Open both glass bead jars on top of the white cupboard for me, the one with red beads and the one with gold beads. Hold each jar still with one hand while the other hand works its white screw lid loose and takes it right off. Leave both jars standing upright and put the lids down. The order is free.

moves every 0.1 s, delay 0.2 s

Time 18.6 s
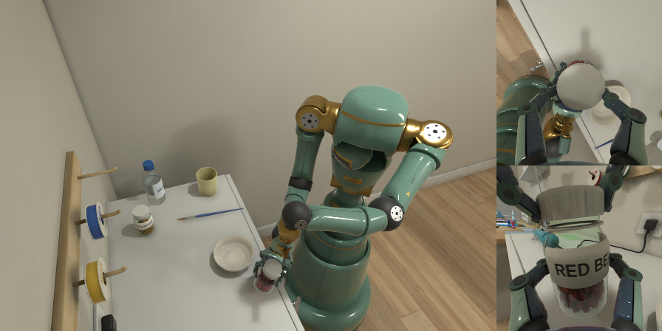C540 R512691360466484407409481537045t500471595i500526597e548701459 L516679362474595484404473500039t500526596i500477596e586654384

L502499499513450509500
L503499498513451509500e501499499
Rt500535488i500454466 L503499498513451509500
L503499498512450508500e501499499
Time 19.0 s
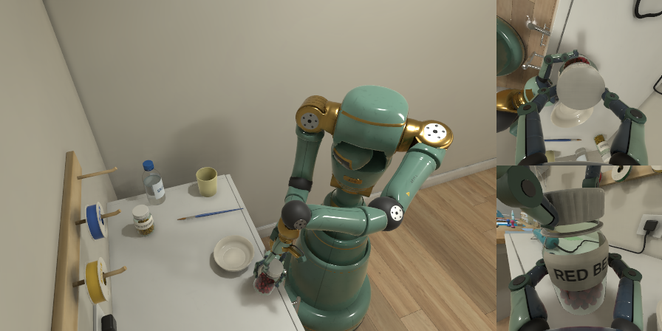C540 R512691359466484407409480537045t500469595i500525597e548701459 L515679362474595485434471430039t500526596i500477596e586654384

L503500499512450508500
L503499498513451508500e501499499
L503499499513451508500
L503499499512450508500e501499499
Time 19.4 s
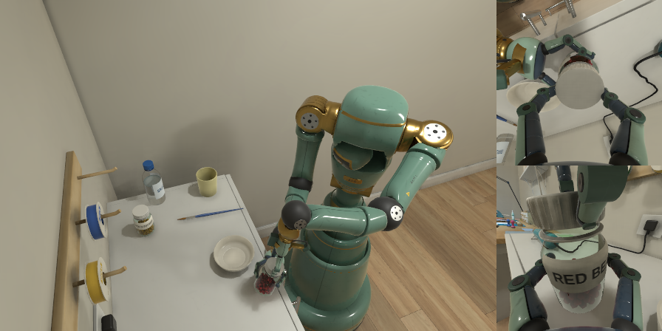C540 R512691359466484407409480537045t500469595i500524597e548701459 L515679362474595484503485401039t500525596i500476596e586654384

L503499500513450508500
L503499499513451509500
L502499500513451508500
L502499501512454507500
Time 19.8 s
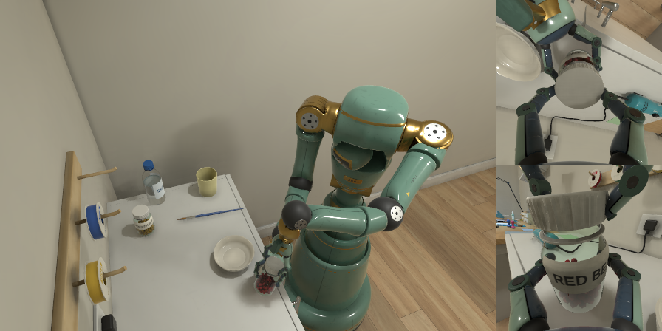C540 R512691360466484407409481537045t500469595i500524597e548701459 L516679362474595484570508429038t500525596i500475596e586654384

L503496502507472505500t500466484i500545468
L504493502502490502500
L504494501
hold
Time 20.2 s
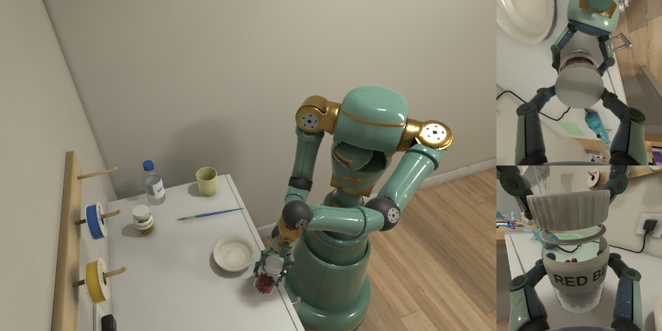C540 R511691360466484407409481537045t500469595i500524597e548701459 L516678362474595484596524484038t500525596i500476596e585656385

hold
hold
hold
L503491502
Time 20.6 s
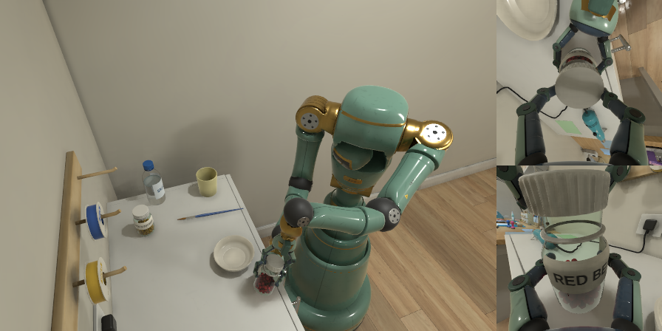C540 R512691360466484407409481537045t500469595i500524597e548701459 L516677362474595484596524486038t500525596i500476596e586656385

L505484503
L507479504499502501500
R501497501 L507477501497505502500
R501486501 L503477486493510503500
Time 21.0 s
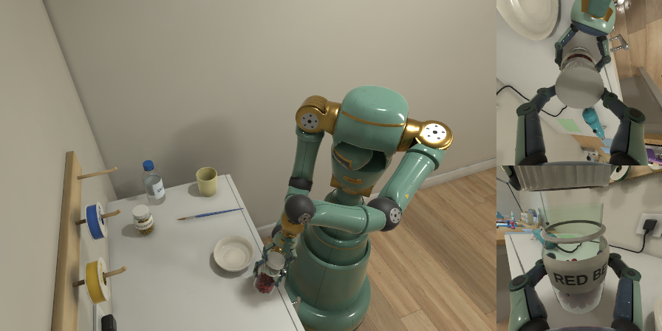C540 R511691360466484407409481537045t500469595i500524597e548701459 L517674362474595484596524486038t500525596i500476596e586655384

R497475501 L498482470488516504500
R482470504501503498500 L494496461485519504500
R466471507502507496500 L492511461483518504500
R454481509501509495500 L494528472483518504500
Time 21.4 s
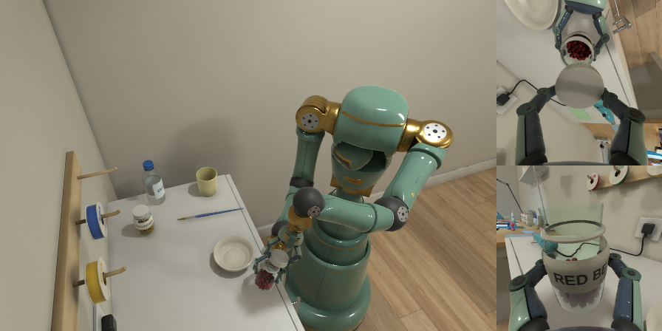C540 R511688360466484407409481537045t500469595i500524597e549701458 L518666358468593479593526473038t500525596i500476596e588650381

R447493511501509495500 L498542486483518503500
R445498512502510495500 L501548495482517502500
R445498512502510495500 L501548501481516502500
R445498511501510495500 L502543502483513502500
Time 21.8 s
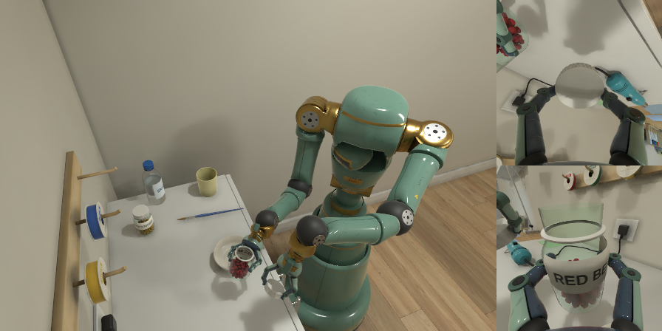C540 R491678364454488412413487547045t500469595i500524597e545699453 L514677343455583467577518439038t500525596i500476596e592655380

R444498511501510495500 L502536502486510501500
R444498511501510495500e470486488 L501529501492506500500
R445498511501510495500e469483487 L500523500
R445499512502511495500e470481486 L497517498
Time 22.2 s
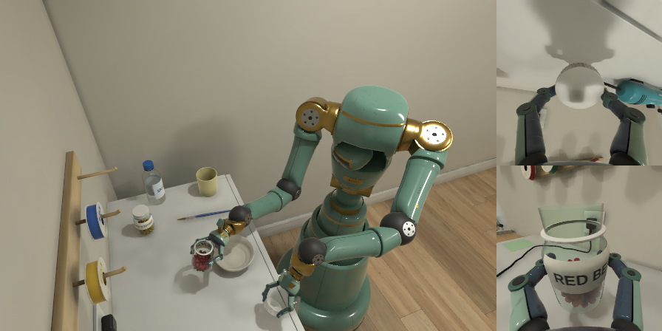C540 R466678369441495420420492560045t500469595i500524597e534696447 L514696343445572457563502422038t500525596i500476596e598667382

R445500511501511495500e469478485 L496512496
R448506510501510495500e469475487 L497510497
R454515509501510495500 L498506498
R471526506501508496500t500536488i500456466 L500502499
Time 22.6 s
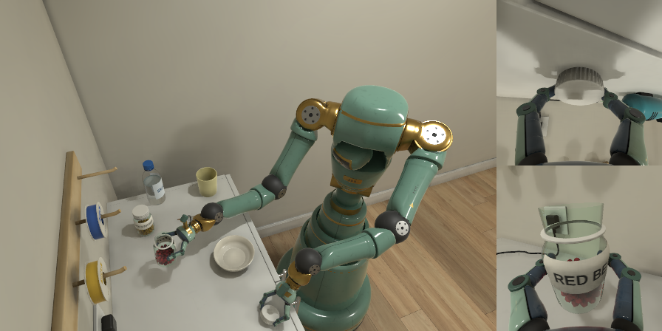C540 R440679373428501430430497572045t500469595i500524597e521688442 L513704342444571457561500421038t500525596i500476596e595668384

R489533503501505498500
R499529501500503499500
R502521501
R502513501
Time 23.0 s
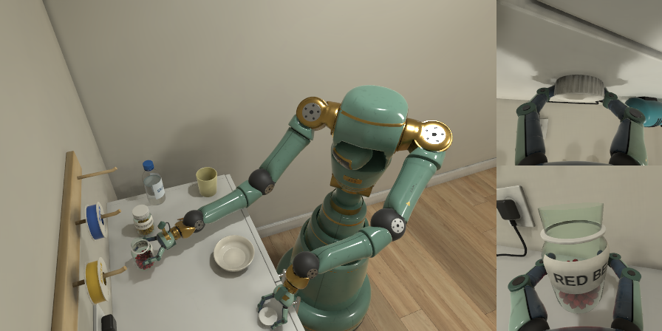C540 R426690376421506439439500579045t500469595i500524597e511679440 L512705341444571457561500421038t500525596i500476596e593667385

R502506501
R502501501
hold
hold
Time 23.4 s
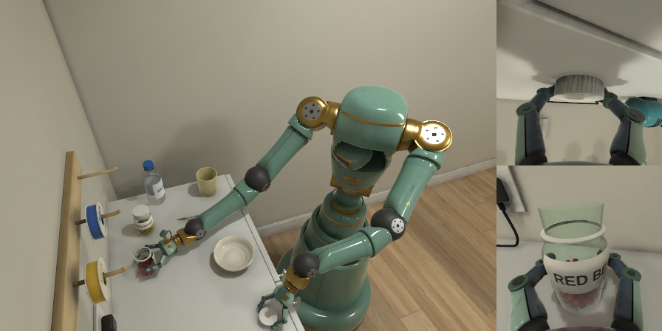C540 R426697376420506440440500580045t500469595i500524597e509677440 L512705341444571457561500421038t500525596i500476596e593667385

L502499501
hold
hold
hold
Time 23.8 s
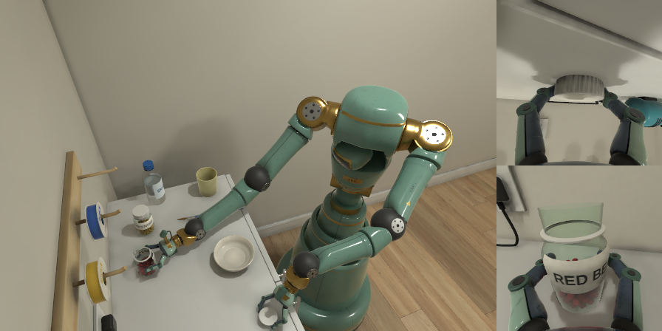C540 R426697376420506440440500580045t500469595i500524597e509677440 L512705341444571457561500421038t500525596i500476596e593667385

L502499501
hold
hold
hold
Rt500535489i500457468 L502499501500500500500t500467486i500543470
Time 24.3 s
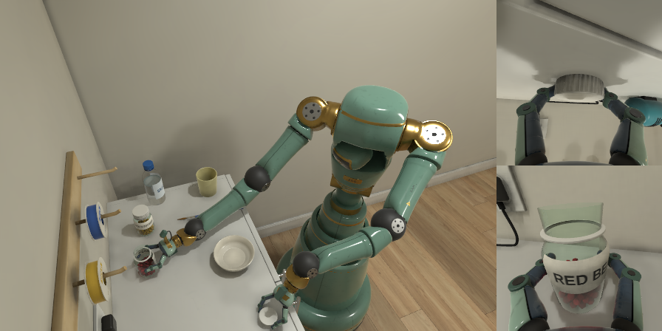C540 R426697376420506440440500580045t500469595i500524597e509677440 L512705341445571457561500421038t500525596i500476596e593667385

Rt500518498i500474490 L502500501499501500500t500483496i500526491
Rt500499500i500500501 L501501500499501499500t500501500i500500501
R502499501t500497500i500502500 L501501500499501499500t500502500i500498500
R503497500t500496500i500503500 L502499501499502499500t500504500i500496500
R506487500501502498500t500490500i500513499 L505490504t500510500i500488500
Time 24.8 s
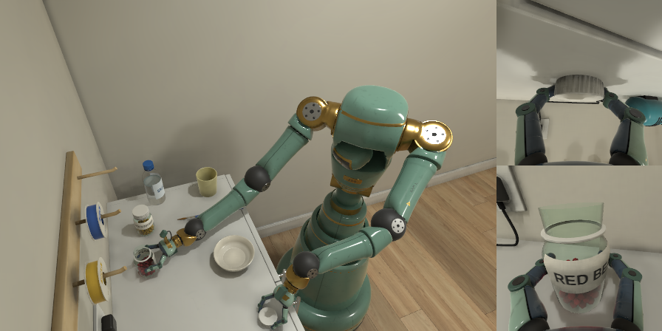C540 R426697376420506440440500580047t500469595i500526597e509677440 L512705341444571457560498420040t500526596i500475596e593667385

R509475503502504496500t500483500i500523498 L510479509499502499500t500512500i500485500
R513464510503507494500t500490501e541507467 L517467516493508497500t500508500i500490500
R515458514504509492500t500495500i500510499 L521460524486516494500i500497500
R513459521505511490500i500501500 L523460530482521492500t500499500
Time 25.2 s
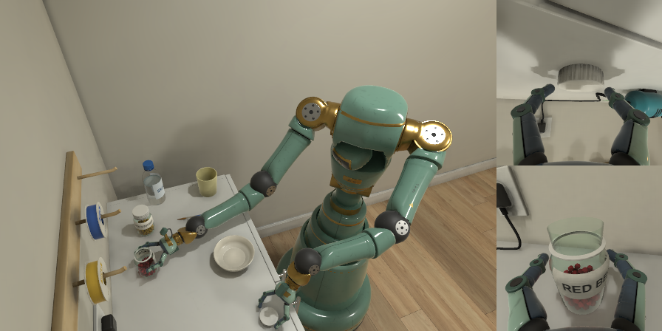C540 R428692376419510442442501581069t500458596i500537597e516681436 L513701342444571457558497419059t500535596i500466597e597667383

R510462528505511489500 L523462534480523492500
R504473537505511490500 L523463536479523492500
R499484544505511490500 L523463535478522491500
R495494548505511490500t500500501 L522463535478521491500e518477486
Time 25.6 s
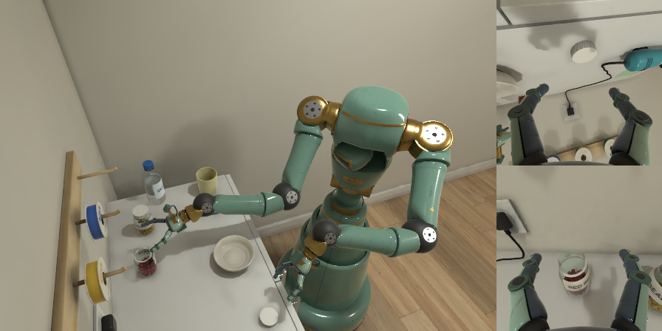C540 R433675385414525456455503589083t500453596i500547596e530676420 L522684354439566457531469410065t500538596i500462597e611666376

R495501547504511491500 L522465534479521492500
R496505540504510493500 L519470529482518493500
R497506530503507495500 L515476522485513494500
R498505520502505496500 L510484515490509496500
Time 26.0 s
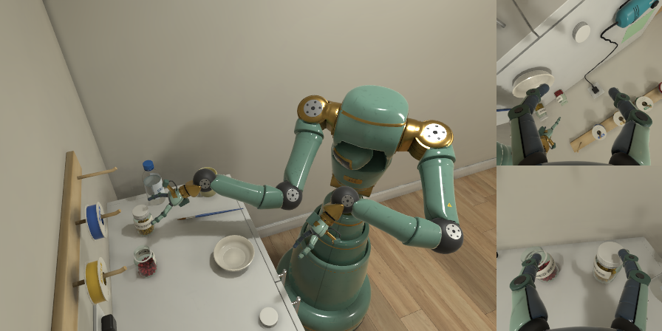C540 R432672402413539471469502595083t500453596i500547596e530672418 L531670367434561456501442419064t500537596i500463597e620657370

R499503513 L506490510494505498500
R500500506500501499500 L504495505
L502498502499501500500
hold
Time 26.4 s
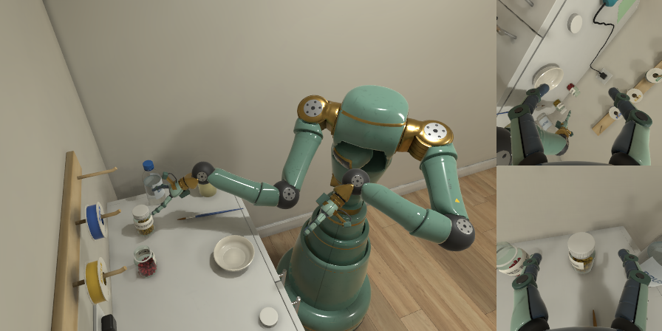C540 R430675415414547481479500598083t500453597i500547596e528673419 L537661376430557457482427434064t500537596i500463597e622652368

hold
R499507500499500504500t500504499i500494500 L500499500496504497500t500502500i500498500
R496516499499500508500 L500499500490509493500
R493523498498500512500t500504499i500494500 L500499500483514489500
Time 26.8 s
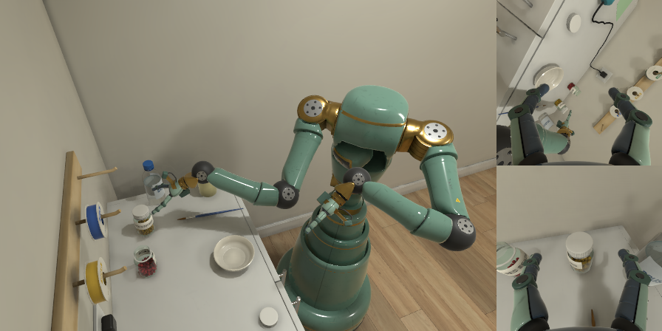C540 R430675415414547481479500598083t500453597i500547596e528673419 L537661376430557457481427435064t500537596i500463597e622652368

R491528498497501514500t500504500i500495500 L499499500479518485500e500478495
R489529498497501515500t500504500i500494500 L499498500477520484500
R487528498497500515500i500494500 L499498500477520484500
R487523498497500513500t500503500i500494500 L499499500477521484500
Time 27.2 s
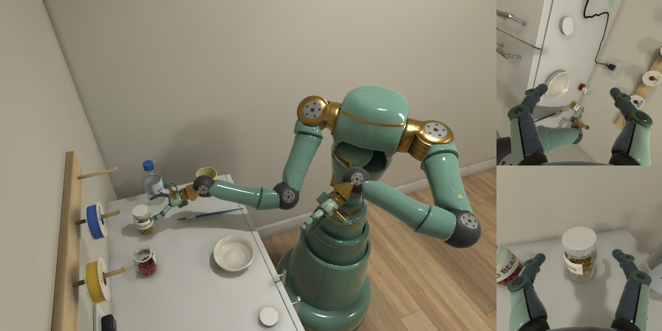C540 R427685414407532481480499598071t500458596i500540597e529680424 L537661376431558457457419459068t500539596i500461597e622645366

R488517498497500510500t500503500i500494500 L499499500477521484500
R491510498498500507500t500503500i500494500 L500499499477521484500
R495506500499500504500t500503500i500494500 L500499500478521484500
Rt500504500i500499500 L500498500478521484500e497479501
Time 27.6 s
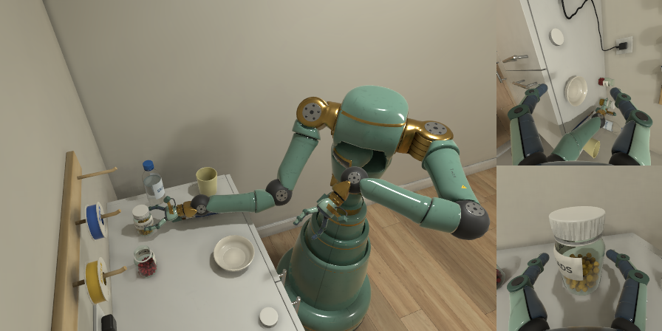C540 R421695412403513480480500598060t500462596i500533597e525685434 L536660376432560458432427505068t500539596i500461597e621637365

R500499500500500501500t500504500 L500498500477521484500
R501498500t500504500 L500498499477522485500
Rt500504500 L499498499478522485500
Rt500501500 L499499500478522484500e495480504
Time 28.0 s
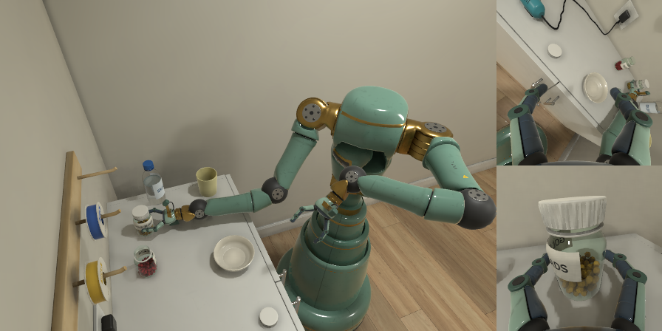C540 R419697412402509480480500598054t500466596i500531596e522685436 L535660375434562459426454550068t500539596i500461597e620628366

Rt500513499i500478497 L500499501479521485500
Rt500527494i500460485 L501499500482518487500
R501499501t500537486i500452472 L500499500486515490500
L500498500491510494500
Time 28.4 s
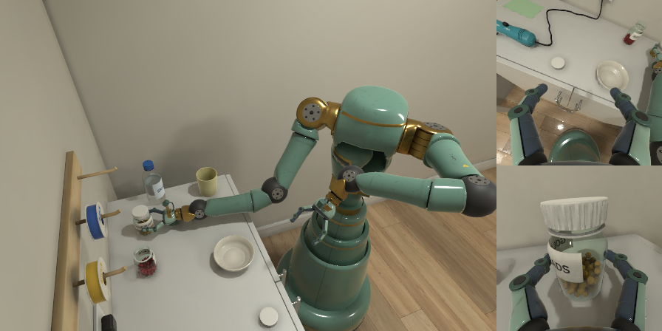C540 R419697412402509480480500598051t500468596i500530597e522685436 L534660375435564459442492581068t500539596i500461597e619619367

Rt500538483i500453470 L501499500494506496500
Rt500538484
Rt500537484
hold
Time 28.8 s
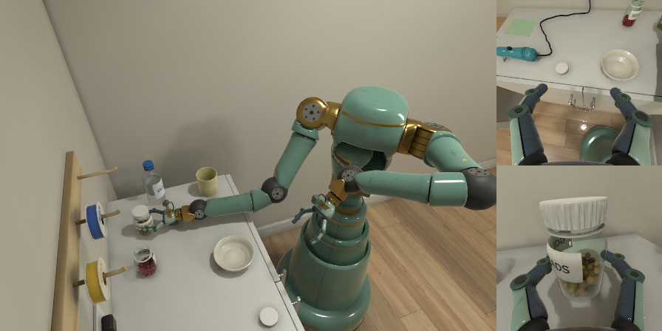C540 R419697412402509480480500598047t500470596i500528596e522685436 L534660375435565460457512589068t500539596i500461597e618616368

hold
R501486501
R502472501500499500500
R508460498500496501500
R517455492500492503500
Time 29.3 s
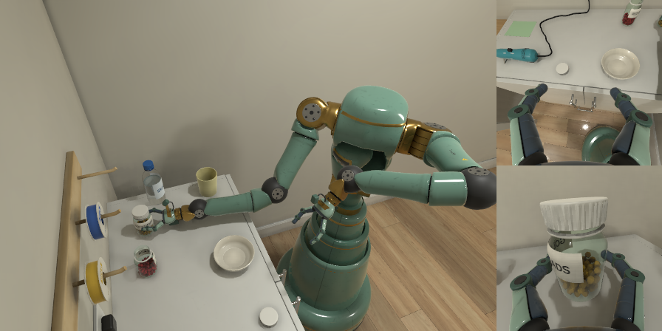C540 R419695412402509480480500598047t500470596i500528596e523685435 L534660375435565460457513590068t500539596i500461597e618616368

R532467484500488504500
R545484477499485504500
R550494474499485504500
R551498474500485505500e527517520
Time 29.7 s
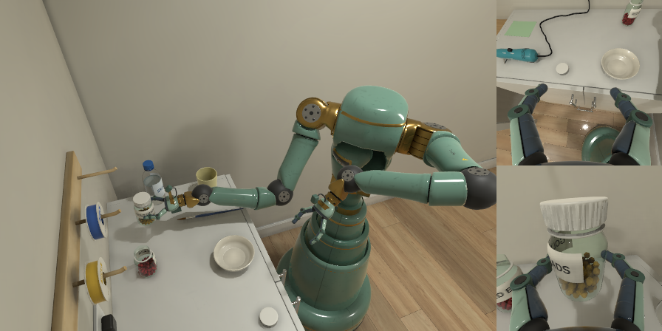C540 R426679408405506469469499595047t500470596i500528596e528688435 L534660375435565460457513590068t500539596i500461597e618616368

R551499474500485505500
R550499474500485505500
R550499473499485505500
R550499473499485505500 L500498500499501499500
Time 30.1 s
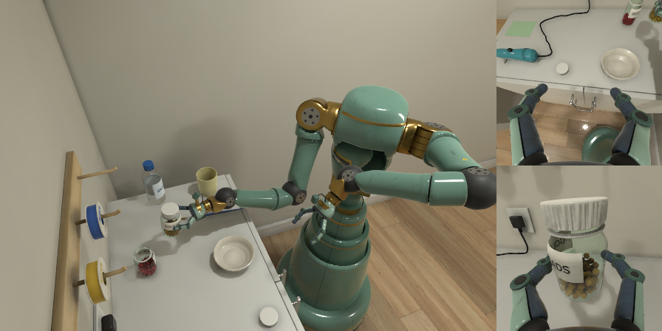C540 R449678396415500448448496585047t500470596i500528596e541696443 L534660375435565460457513590068t500539596i500461597e618616368

R550499473499485505500 L497495499498504495500
R550499474500485505500 L494491497496508491500e493483507
R549500474500485505500 L490487494493513485500
R549499473499485505500 L486485491492518481500
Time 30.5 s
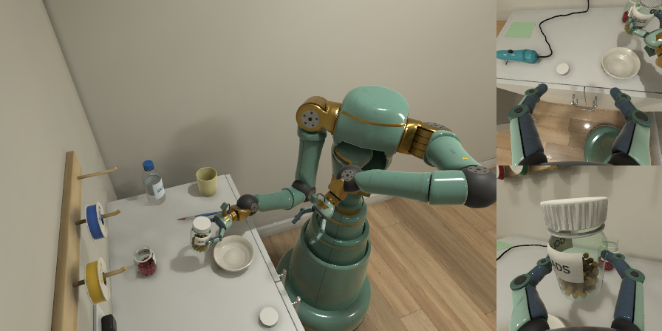C540 R468678385427494432432493573047t500470596i500528596e550699450 L534660374436566460459514590068t500539596i500461597e618614369

R549499473499485506500 L482488490492520480500
R550500474499485506500 L481494489493521480500
R548506475499485505500 L483505490494522480500
R543513477499486505500 L486514492495524481500
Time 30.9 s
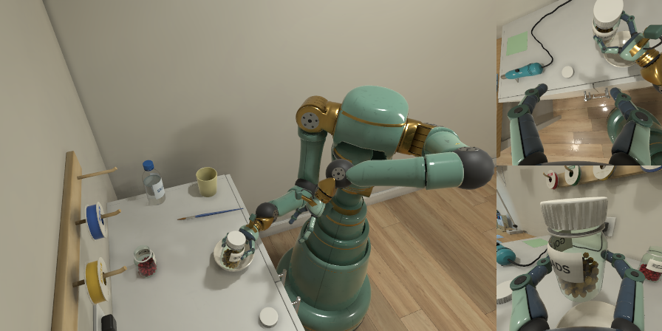C540 R493678371447488416417487554047t500470596i500528596e553700455 L527654370446578467489532594068t500539596i500461597e611605374

R529522485499491503500 L489519494496525481500
R514528493 L492521495496524482500
R504523498 L495518497497521486500
R501513501 L497514498499517490500
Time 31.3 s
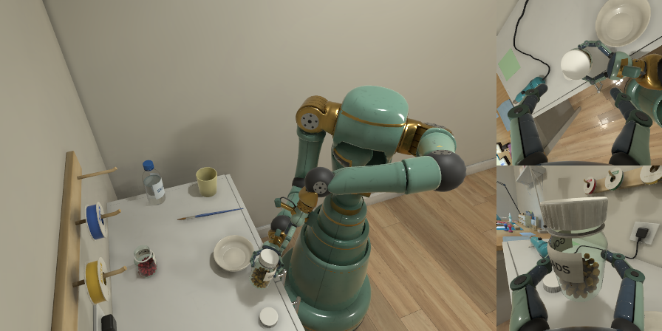C540 R510682361464484408410482539047t500470596i500528596e551701458 L521658367459588476526537589068t500539596i500461597e600611376

R501505501 L498509499499511493500
L499505500499506496500
L500502500500503498500
hold
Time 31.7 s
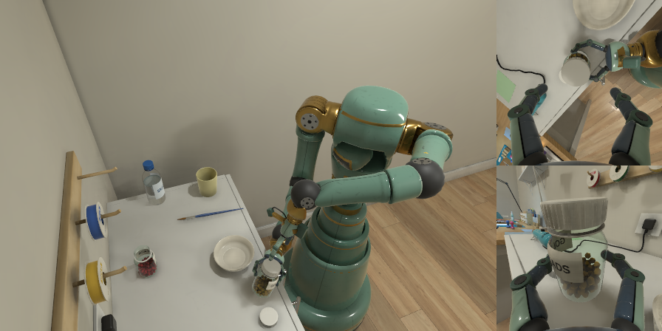C540 R512691360465484408409482537047t500470596i500528596e549701459 L519666365472595483559531575068t500539596i500461597e593617377

L502499501
R501499501 L502499501
hold
L500502500t500494500i500505500
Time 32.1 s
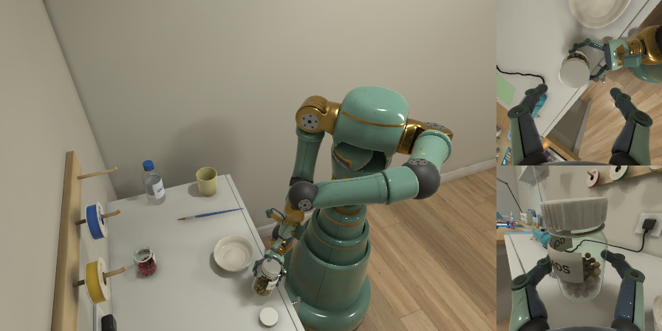C540 R512691360465484408409482537047t500470596i500528596e549701459 L518667365474595484561529573068t500539596i500461597e593618378

L498508498
L497513495500499500500i500505500
L496517495500498500500i500505500
L495518496
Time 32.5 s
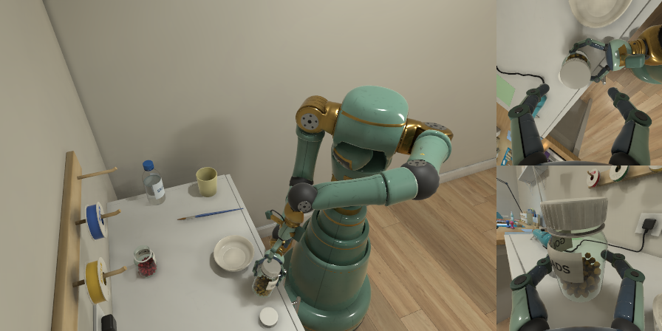C540 R512691360465484408409482537047t500470596i500528596e549701459 L518669364474595484561529574061t500535596i500464597e592619378

L496517497500499500500t500501500
L498513498t500495501i500512500
L499508499t500498500i500501500
L500505500t500493500i500510499
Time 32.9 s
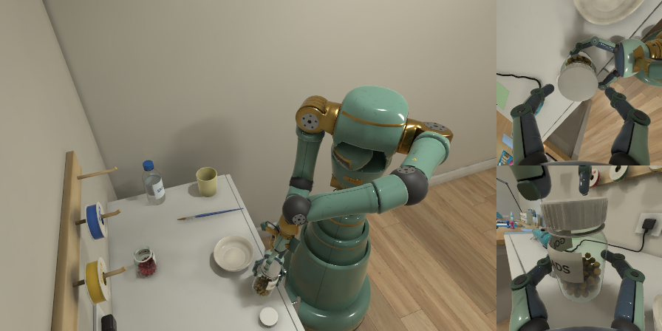C540 R512692360465484408409482537047t500470596i500528596e549701459 L515677362474595484560529575055t500534596i500468597e588625379

Lt500501500i500495500
Li500495500
Li500493500
Li500497500
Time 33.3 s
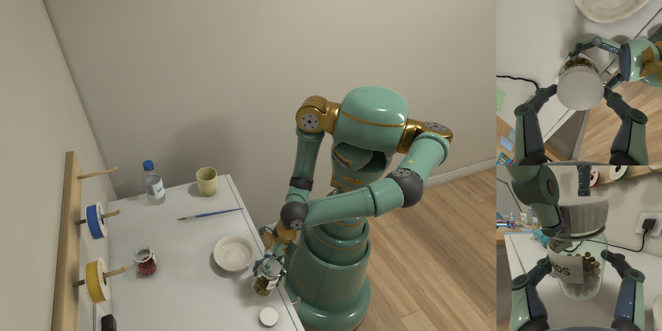C540 R512692360465484408409482537047t500470596i500528596e549701459 L515680362474595483559529575045t500529596i500473596e587627379

Li500499500
Li500501500
Lt500495500i500505500
hold
